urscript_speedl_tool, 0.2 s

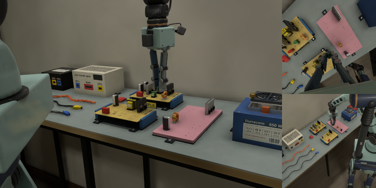R 49 225 853, 0 100 -1, 57 -1 -82, 17. Base. Camera 350, -2 28 96, 100 5 0

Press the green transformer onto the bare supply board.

speedl(in_tool([-0.101, -0.072, 0.001, 0.02, -0.01, -1.90]), a=5)
rq_move(255)
set_base([0.000, 0.000, 0.00])
